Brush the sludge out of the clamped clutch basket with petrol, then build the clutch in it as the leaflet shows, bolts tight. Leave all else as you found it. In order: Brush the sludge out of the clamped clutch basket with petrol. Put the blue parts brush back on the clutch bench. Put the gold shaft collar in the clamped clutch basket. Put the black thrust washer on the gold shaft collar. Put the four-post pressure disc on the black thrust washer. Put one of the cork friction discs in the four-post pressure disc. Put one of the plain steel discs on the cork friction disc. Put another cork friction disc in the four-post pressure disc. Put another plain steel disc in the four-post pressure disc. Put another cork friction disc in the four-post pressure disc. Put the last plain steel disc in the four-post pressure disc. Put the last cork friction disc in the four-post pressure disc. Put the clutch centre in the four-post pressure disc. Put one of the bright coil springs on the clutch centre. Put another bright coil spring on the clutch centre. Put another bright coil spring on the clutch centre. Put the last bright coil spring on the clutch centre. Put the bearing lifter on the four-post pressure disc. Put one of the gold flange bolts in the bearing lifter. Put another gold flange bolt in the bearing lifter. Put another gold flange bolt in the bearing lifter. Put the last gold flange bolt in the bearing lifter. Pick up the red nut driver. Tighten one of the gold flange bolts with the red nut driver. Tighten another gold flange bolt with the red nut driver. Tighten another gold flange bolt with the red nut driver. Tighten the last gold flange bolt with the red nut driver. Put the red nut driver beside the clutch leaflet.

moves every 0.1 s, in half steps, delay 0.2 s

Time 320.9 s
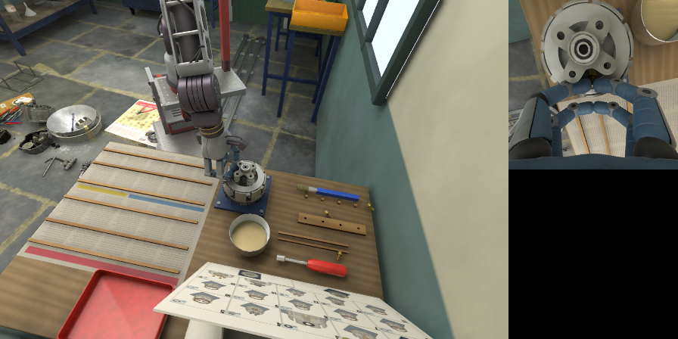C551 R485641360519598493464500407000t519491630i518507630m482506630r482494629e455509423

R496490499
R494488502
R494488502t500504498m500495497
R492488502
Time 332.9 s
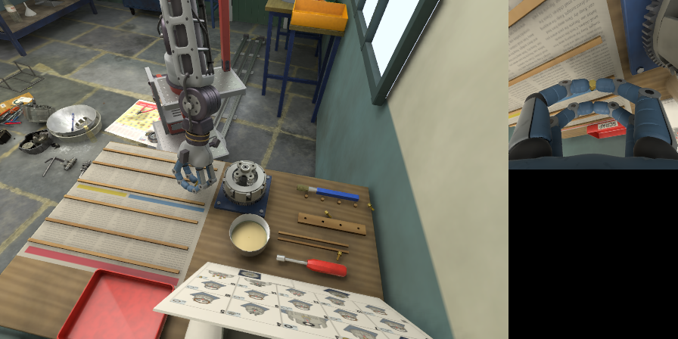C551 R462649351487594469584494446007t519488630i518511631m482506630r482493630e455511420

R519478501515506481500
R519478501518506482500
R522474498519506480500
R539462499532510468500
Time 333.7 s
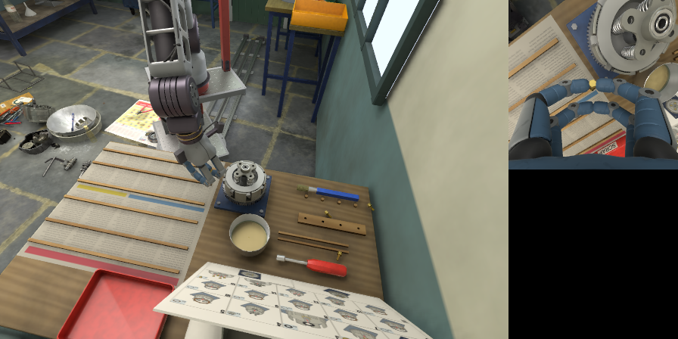C551 R475635352520598503573487433007t519488630i518511631m482506630r482493630e449511419

R556486498561512453500i500492496m500494497r500506497
R535510498546510466500t500505497i500492495m500494496
R515526500529506479500i500491495m500493496r500506496
R502524501516502489500t500504498i500493496m500495497r500505497
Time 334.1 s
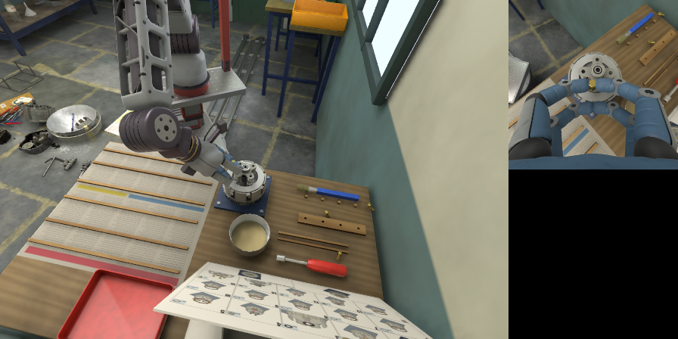C551 R490627352555575537561494421006t519488630i518511631m482506630r482494629e447524403

R500514500507500496500t500502499i500495497m500497498r500503498
Ri500496498m500498499r500502499
hold
hold
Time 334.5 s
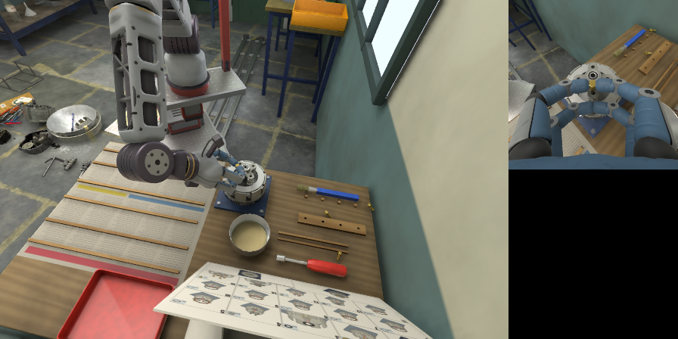C551 R493630352563563546559499419006t519488630i518511630m482506629r482494629e446532396

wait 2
R498508499498500499500
R497514497495500497500
R499514498
R502508499
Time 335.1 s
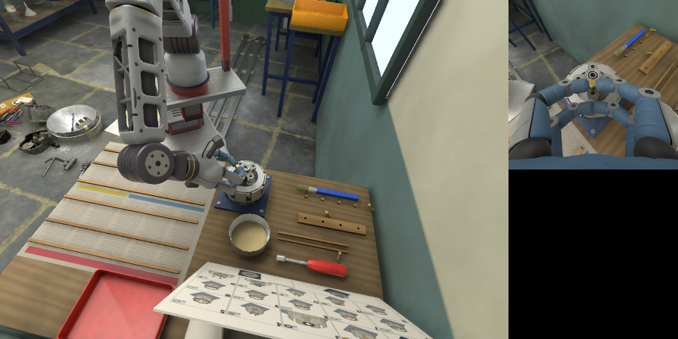C551 R493631352563563545559499419006t519488630i518511631m482506630r482494630e445532396

hold
R500502500
hold
hold
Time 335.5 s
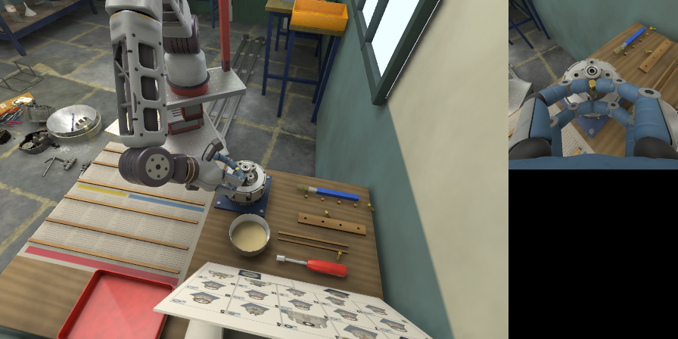C551 R493633352563563544559497419006t519488630i518511631m482506630r482494630e445533395

hold
R500502500
R500506500
hold
hold
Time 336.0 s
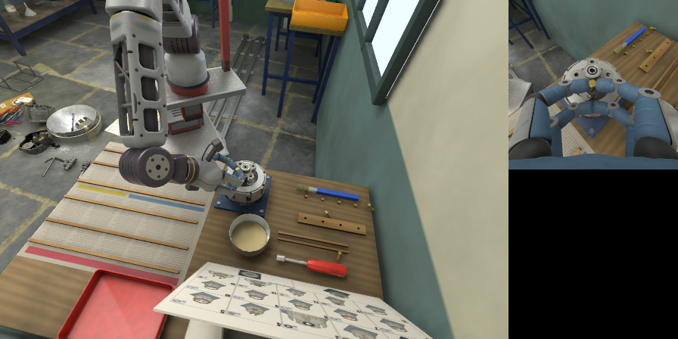C551 R493634352563563544559497419006t519488630i518511631m482506630r482494630e445533395

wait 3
R501504502
hold
R500504500
hold
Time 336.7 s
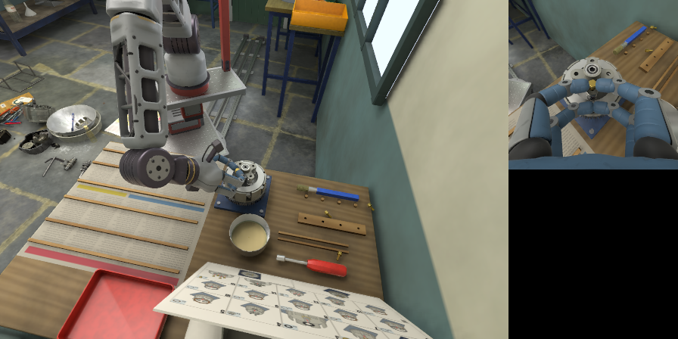C551 R493634352563563544559497419006t519488630i518511631m482506630r482494630e445533395

hold
hold
Rt500501500i500497498m500498499r500502499
Ri500499500m500499500r500501500
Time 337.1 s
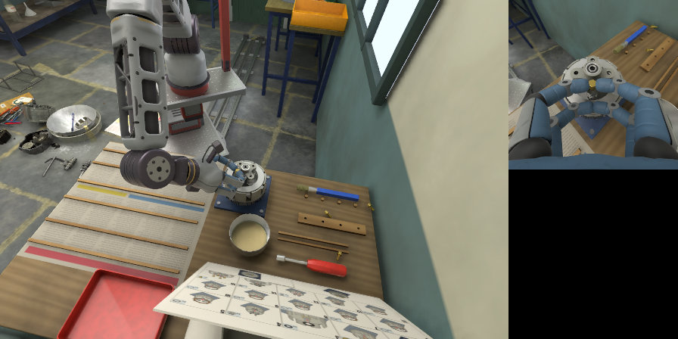C551 R493635352563563544559497419006t519488630i518511631m482506630r482494630e445534395

Rt500499500i500501500m500501500r500499500
hold
Ri500501500m500501500r500499500
Rt500499500i500501500m500501500r500499500
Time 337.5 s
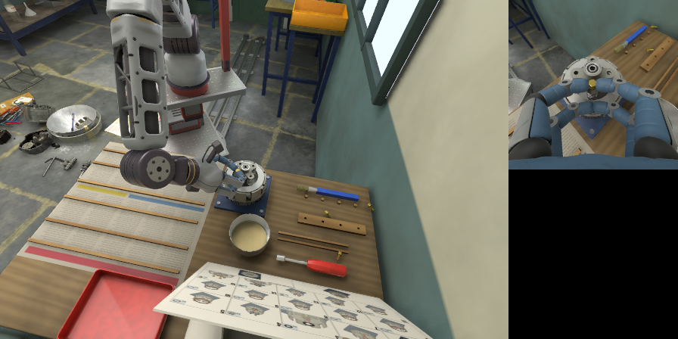C551 R493635352563563544559497419008t519488631i518511631m482507630r482493630e445534395

Rt500496500i500504500m500504500r500496500
hold
Rt500498500i500502500m500505500r500495500
Rt500501500m500505501r500496501
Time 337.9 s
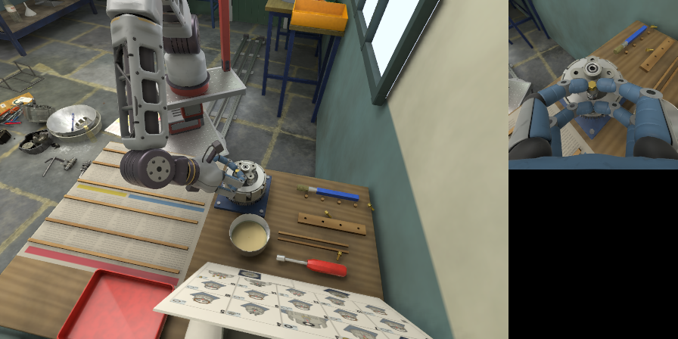C551 R493635352563563544559497419011t519486630i518513631m482508630r482491630e445534395

R500496500
R498488499r500498500
R495480497m500501500
R494476495499500498500r500499500
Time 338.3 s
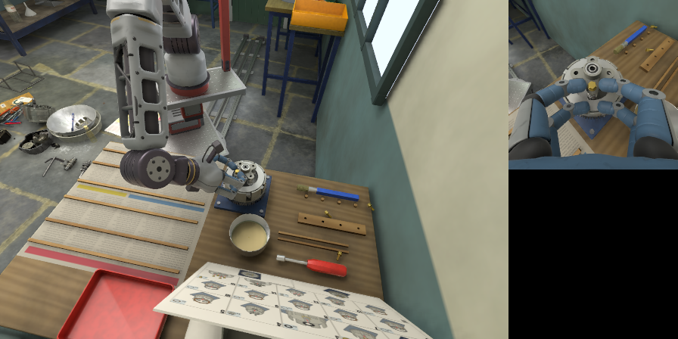C551 R493635352563563544559497419015t519484630i518515631m482513630r482487630e445534395

R494478495
hold
R498496501
hold
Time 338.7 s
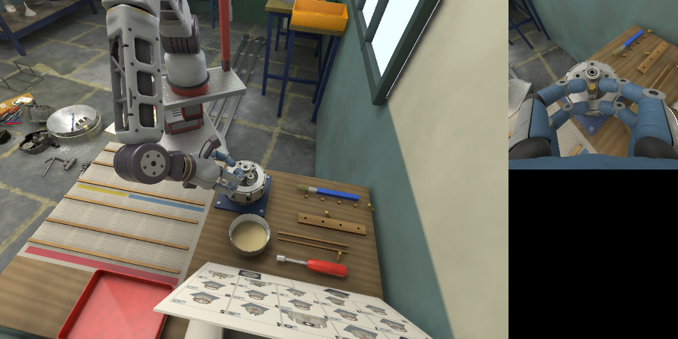C551 R491630351564563544559497419014t519485630i518515631m482515631r482485630e445532396

hold
hold
hold
hold
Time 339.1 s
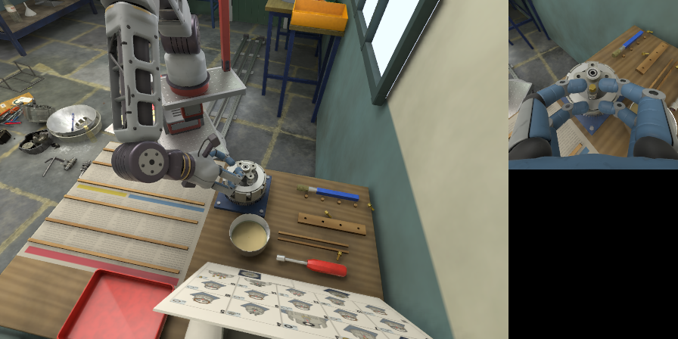C551 R491629351564563544559497419014t519485630i518515631m482515631r482485630e444531396

R506480498490498501500t500499500i500501500m500501500r500499500
R516460497476494503500
R542460494456486507500
R567478488442480509500r500499500
R587494485436478510500
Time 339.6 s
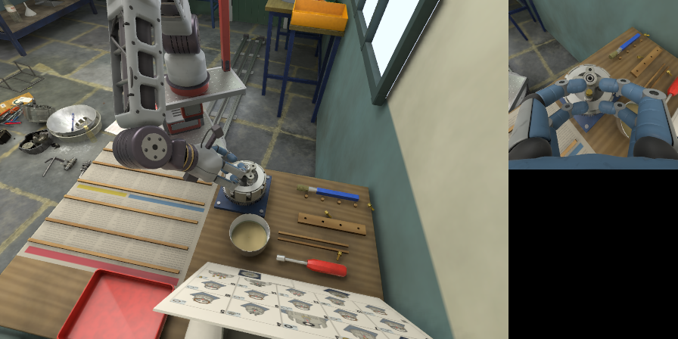C551 R494624350562569538562488422016t519484630i518516631m482515631r482485631e445527400

R594510481437476512500
R599522481442476515500
R599530481445476518500
R597534482447478520500
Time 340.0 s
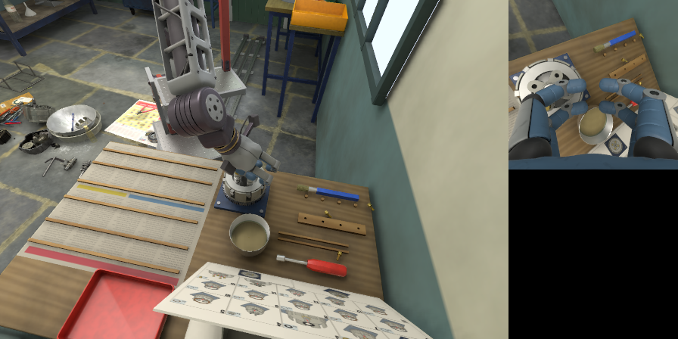C551 R512625346550586512576463447016t519484630i518516631m482516631r482484631e456518411

R593540483449478519500
R591544484452476522500
R589546484455476524500
R579542485459480523500
